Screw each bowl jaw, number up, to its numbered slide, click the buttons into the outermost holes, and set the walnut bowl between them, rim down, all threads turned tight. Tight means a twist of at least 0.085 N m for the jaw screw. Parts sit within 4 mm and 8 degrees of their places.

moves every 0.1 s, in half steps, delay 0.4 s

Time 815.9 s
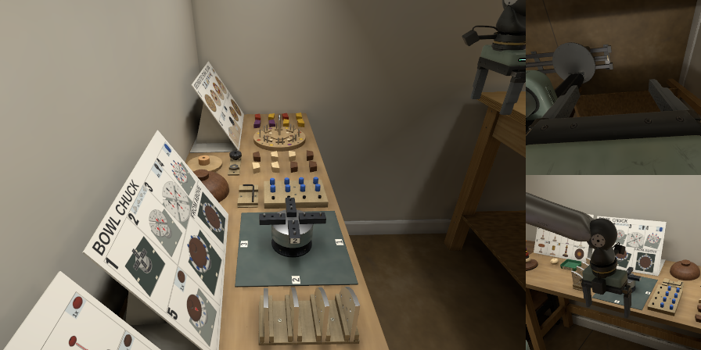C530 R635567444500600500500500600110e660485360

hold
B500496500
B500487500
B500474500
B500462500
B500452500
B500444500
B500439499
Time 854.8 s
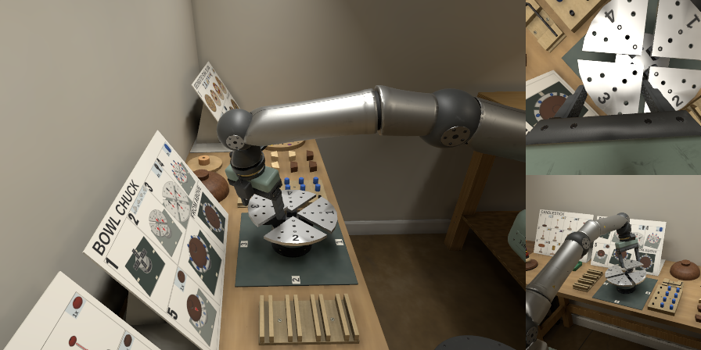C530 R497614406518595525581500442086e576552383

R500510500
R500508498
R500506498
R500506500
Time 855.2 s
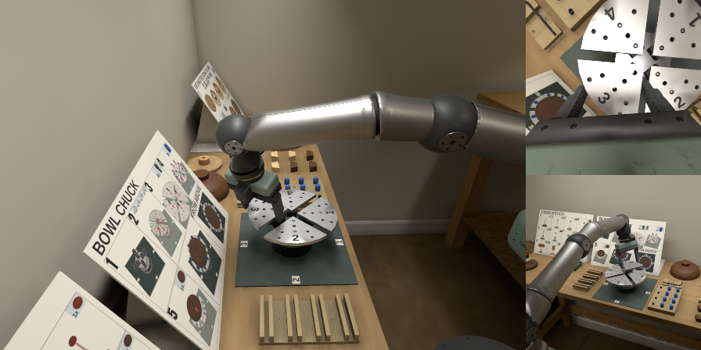C530 R497616406519595526582499443086e576554383

R500510500
R500510500
hold
hold
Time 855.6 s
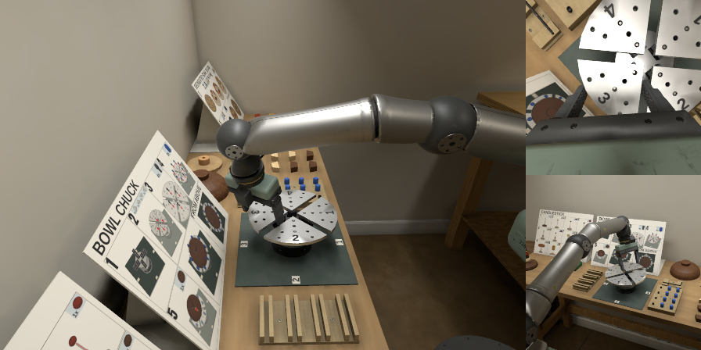C530 R497618406519595526582499443086e575555383

R500502500500500500510
R498500500500500500504
hold
hold
hold
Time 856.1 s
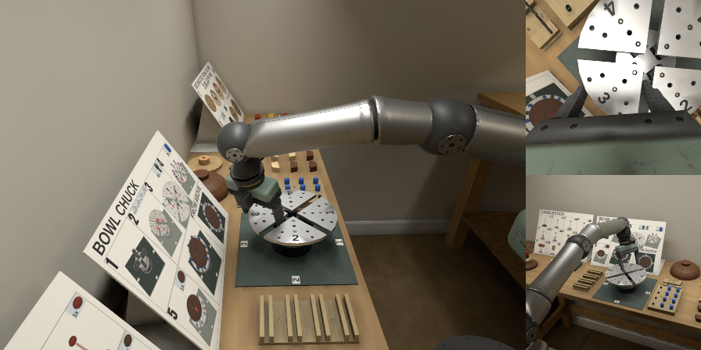C530 R497620406519595526582499443086e575555383

hold
hold
hold
hold
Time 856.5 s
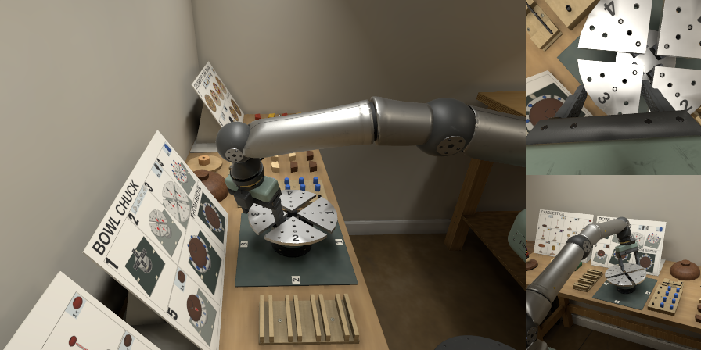C530 R497620406520594526582499443086e575556383

R500492500
R502480502498498500500
R509458510497484495500
R521442522493466491500
R547442545487440484500
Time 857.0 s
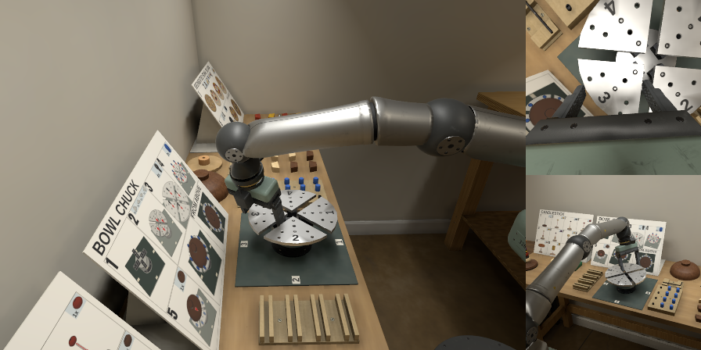C530 R497620406519595526582499443090e575556383

R570454569482416477460
R581476583479404478460
R584498589479400482460
R582522589479400492468
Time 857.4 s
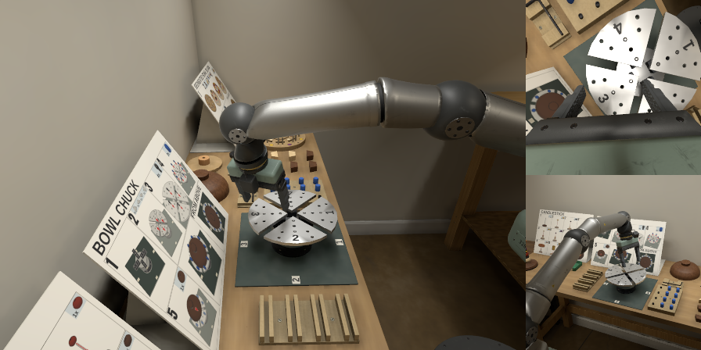C530 R500610409519595526591493460090e577548383

R577542586479402505500
R570558577478404508500
R562568567477408504500
R550574553478416498500
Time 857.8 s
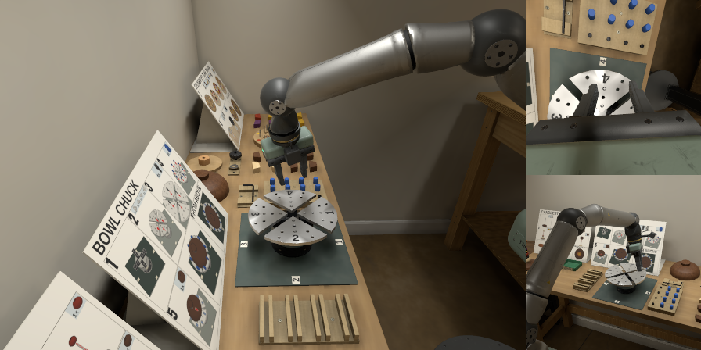C530 R518606428514596524592478533033e590523391

R538572539481426495500e515528592
R523558522485446493500
R510540510491468494500
R504520503497484495500
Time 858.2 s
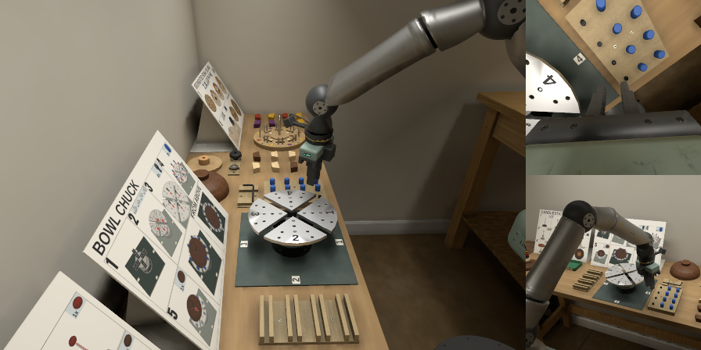C530 R532620445497599511547492588022e604512409

R502506500
hold
hold
hold
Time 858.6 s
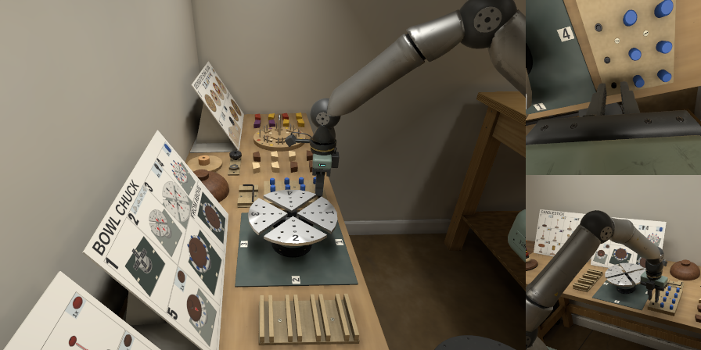C530 R537631449500600500513500599022e605518423

R502512500
R504522501
R504520501
R502512498
hold
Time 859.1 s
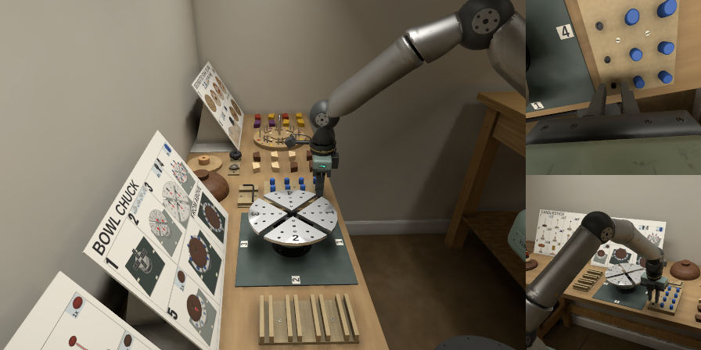C530 R537632449500600500512500599022e605519424

hold
R500500500500500500478
hold
R500498502
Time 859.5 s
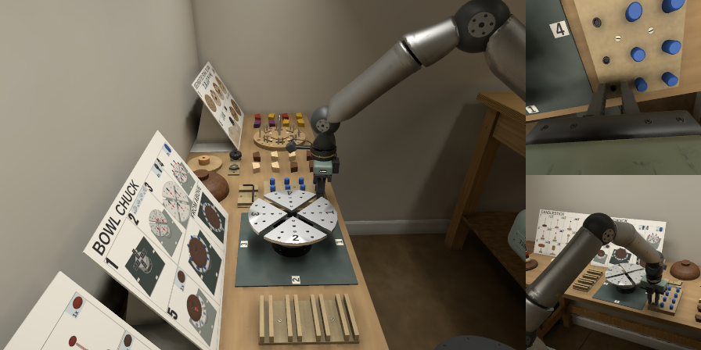C530 R537635449500600500512500599022e604520424

hold
hold
hold
R500492500
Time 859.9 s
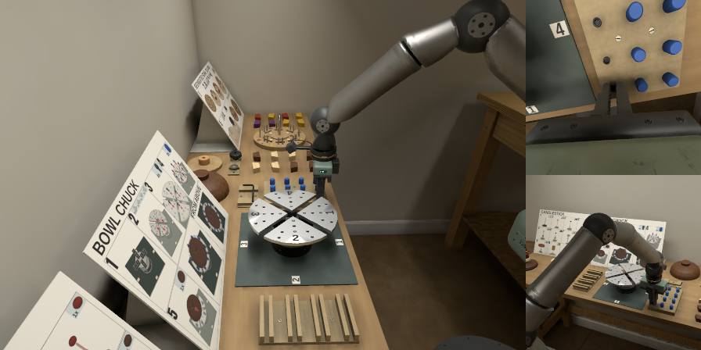C530 R537635449500600500512500599009e604520424

R500482498500498500500
R499468496500482500500
R498456489500460500500
R492442476500434500500
R488438462498410500500
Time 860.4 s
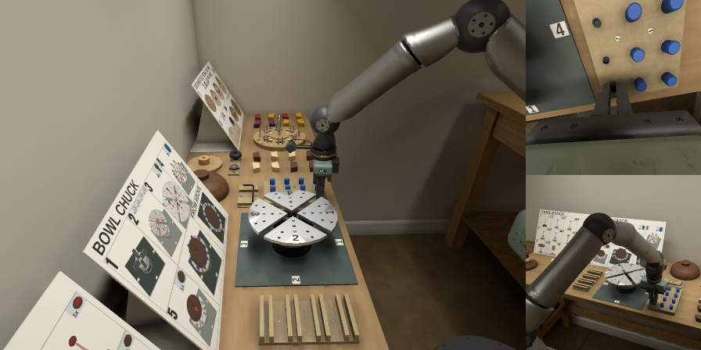C530 R537635449500600500512500599009e604520424

R484438451498400500500
R485444447500400500500
R483448442500400500500
R484456440500402500500
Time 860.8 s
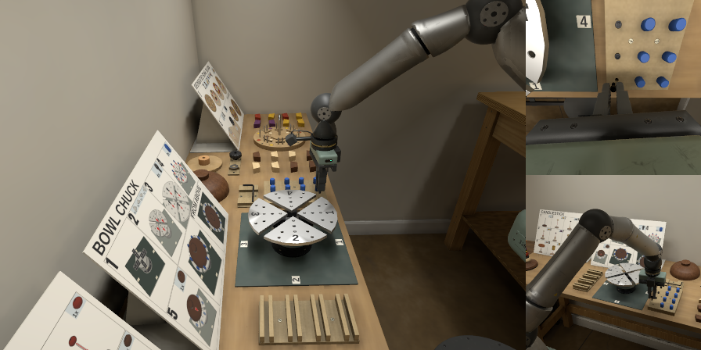C530 R537625446500600500482500598009e608515424

R482464438500400500500
R482472436500400500500
R482482438500400500500e496508510
R482490440498400500500
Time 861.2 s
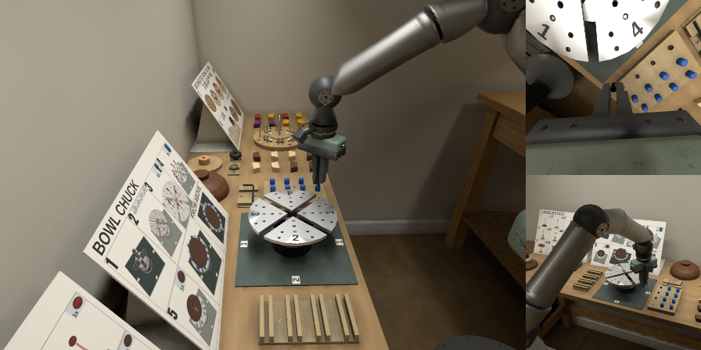C530 R533612435500600500418500558009e612511423

R483502442498400500500
R485512443500402500500
R488520453500412500500
R490526466500424500500
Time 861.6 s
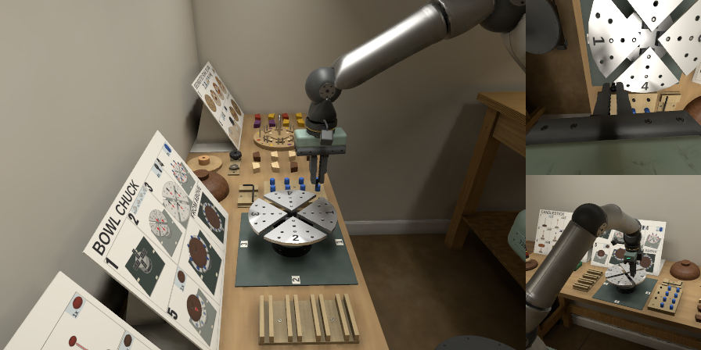C530 R529606420500600501401500484009e612511423

R495524481498446502500
R498516489498468502500
R500508498500486500500
hold
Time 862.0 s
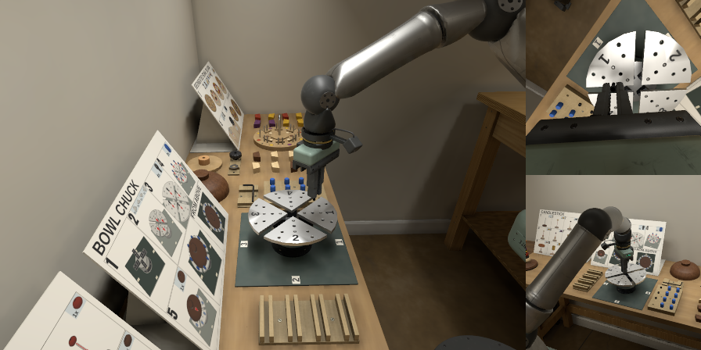C530 R526608409500600500438501422009e609516425

R500500500
R500500500500500500500
hold
hold
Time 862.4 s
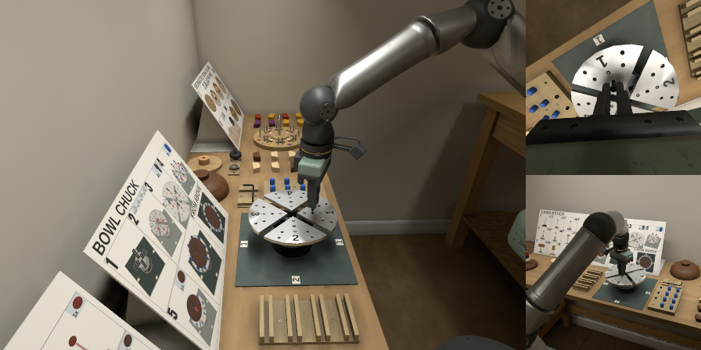C530 R525611406500600500462500407009e607519427

hold
R500506500500486500500
R498514500500470500500
R498514502500466500500
R500512500500468500500
R500510500500470500500
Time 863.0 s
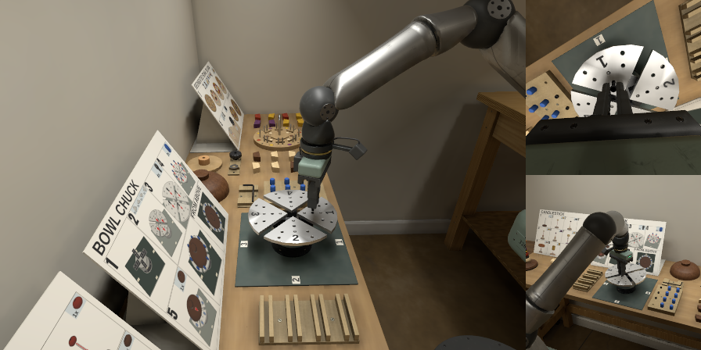C530 R526611406500600500463500407009e607518427

R500508500500472500500
R500508500500478500500
R500506500500484500500
R500504500500490500500
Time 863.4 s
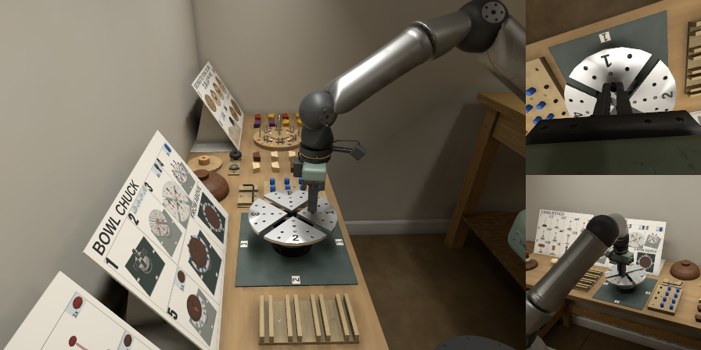C530 R525614406500600500486500401009e606521429

hold
hold
R500502500500548500500
R500502500500594500500
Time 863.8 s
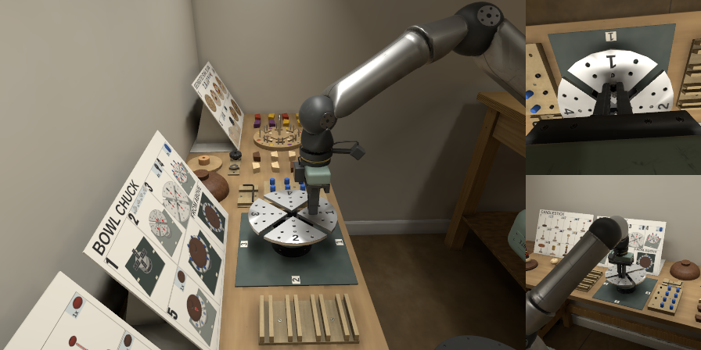C530 R525616406500600500503500400009e605523430

R500502500500608500500e498482473
R500502500500608500500
R500502500500608500500
R500502500502608500500
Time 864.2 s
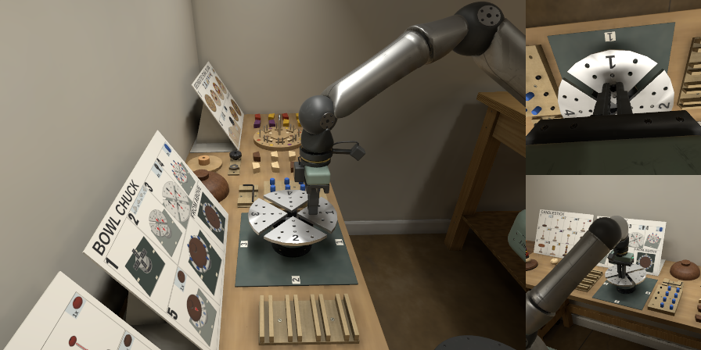C530 R525616406500600500490500401008e605522429

R500502500502608500500
R500502500500608500500
R500502500500608500500
R500500500500608500500
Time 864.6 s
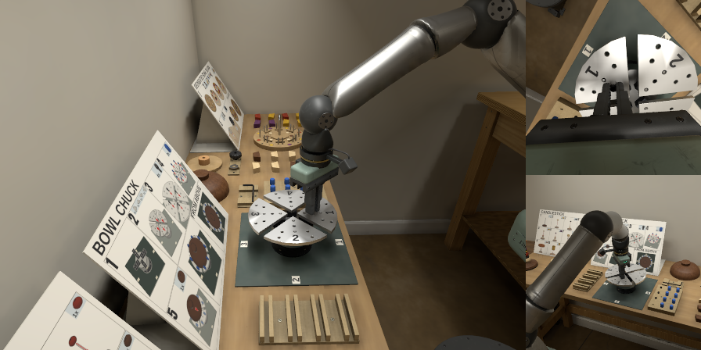C530 R525616406500600499420500441008e605517423

R500500500500608498500
R500500500500608500500e494494473
R500500500500608500500
R500500500500610500500
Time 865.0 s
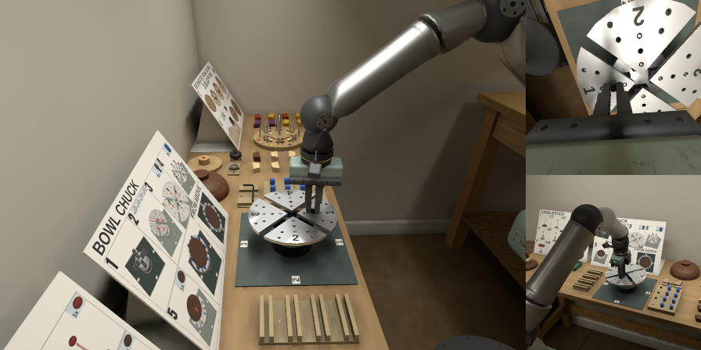C530 R526616406500600500402500520008e605514414

R500500500500610500500
R500500500500608500500
R500500500500608500500
R500500500500608500500
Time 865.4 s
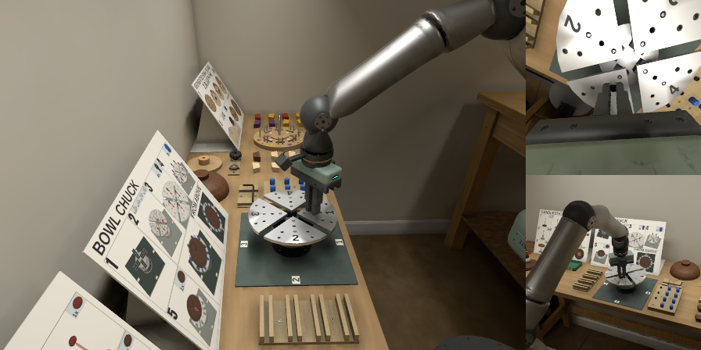C530 R526616406500600500449500586008e604512408

R500500500500608500500
R500500500500608500500
R500500500500608500500
R500500500500608500500
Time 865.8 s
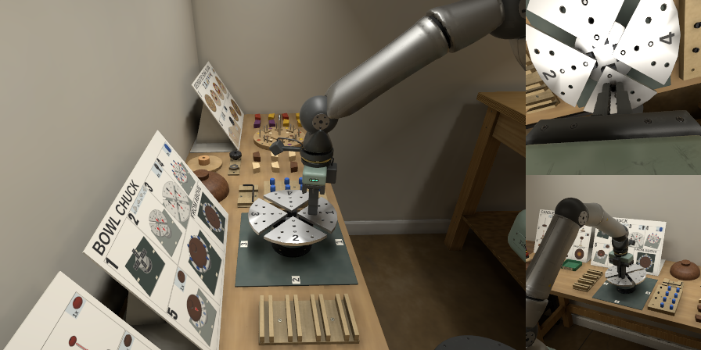C530 R526616406500600500530500595008e603511400

R500500500500608500500
R502500500500608500500
R502500500500608500500e496502475
R502500500500608500500
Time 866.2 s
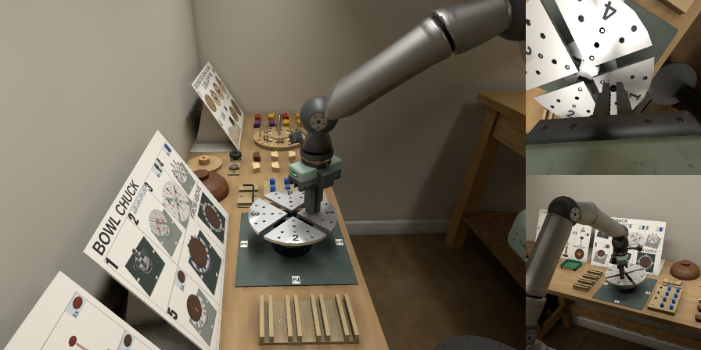C530 R526616406500600500591500542008e602510393

R502500500500608500500
R502500500500608498500
R502500500500610498500
R502500500500604500500
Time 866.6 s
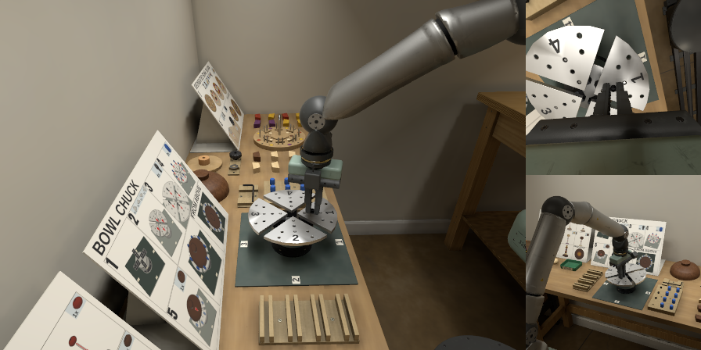C530 R526616406500600500592500461008e601511386

R502500500502580500500
R502500500500554498510
R502500500500528498505
hold
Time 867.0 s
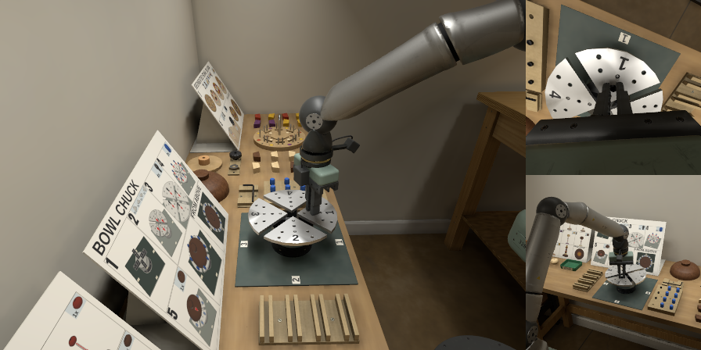C530 R525616406500600500532500405008e599513379

R500500500500500500500
R500500500500500500500
hold
hold
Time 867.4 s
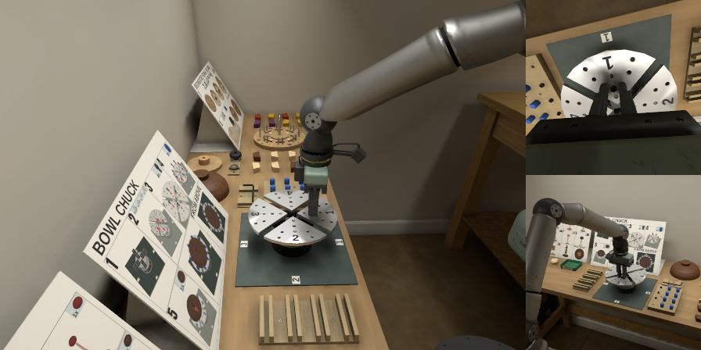C530 R526616406500600500488500401013e599514375

hold
hold
R500500500500454500500
R500500500500406500500
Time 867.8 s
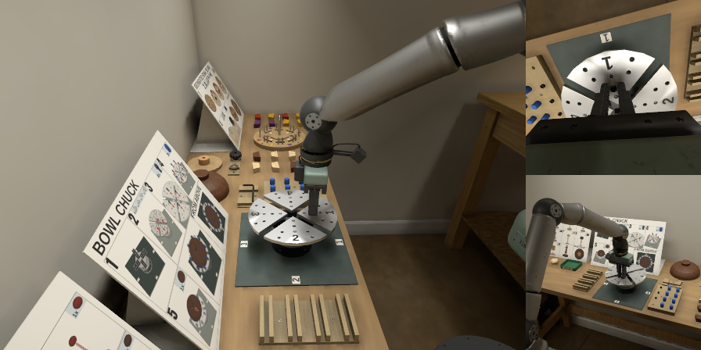C530 R526616406500600500487500401013e599514375

R500500502500392500500
R500500500500392500500
R500500500500392500500
R500500500500392500500
R500500500498390500500
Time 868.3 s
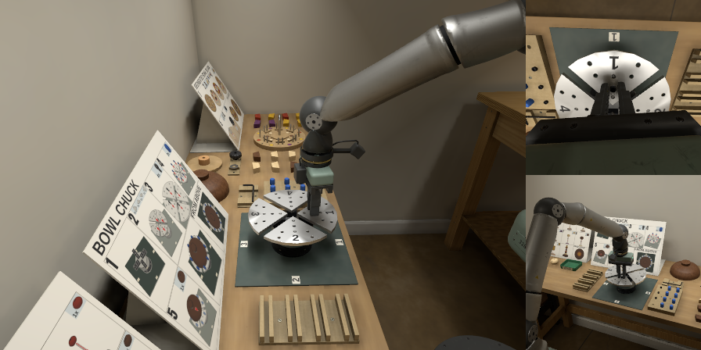C530 R526616406500600500523500403013e599513378

R500500500498392500500e507494542
R500500500500392500500
R500500500500392500500
R500500498500392500500
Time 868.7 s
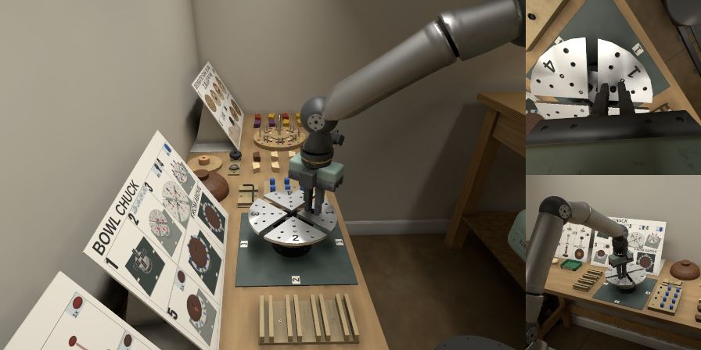C530 R526616406500600501587500451013e601511384

R500498500500392500500
R500500500500392500500
R500500500500392500500
R500500500500392500500
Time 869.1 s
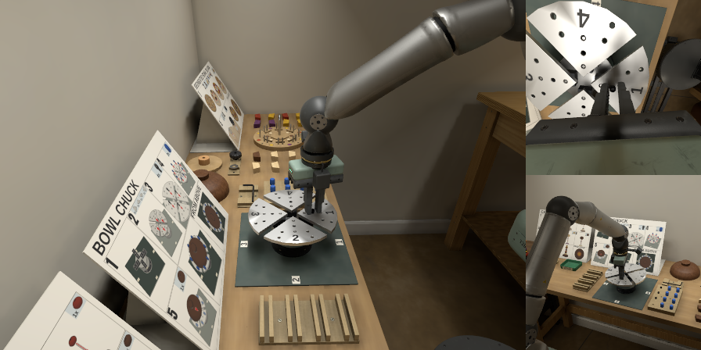C530 R526616406500600500595500532013e602510393

R500500500500392500500
R500502500500392500500
R500500500500392500500
R500500500500390500500
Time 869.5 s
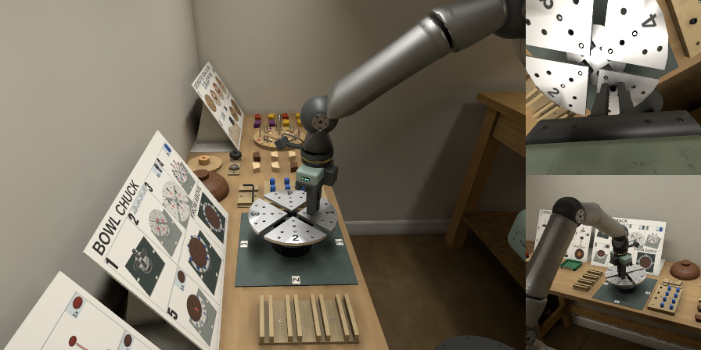C530 R526616406500600500539500592013e603510399

R500500500500390500500e504512539
R500500500500392500500
R500500500500392500500
R500500500500392500500
